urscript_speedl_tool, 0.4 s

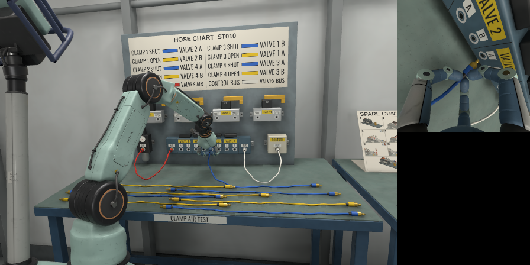R 41 372 1327, 14 80 59, 94 -30 18, 9, tips 0 -11 132, 15 8 130, -7 5 133. Base. Camera 463, -1 19 98, 100 4 0

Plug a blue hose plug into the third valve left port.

speedl(in_tool([0.019, 0.007, 0.016, -0.02, -0.05, 0.03]), a=5)
rq_move(255)
set_thumb([0.000, 0.000, 0.000])
set_index([0.000, 0.000, 0.000])
set_middle([0.000, 0.000, 0.000])
set_base([0.000, 0.000, 0.000])
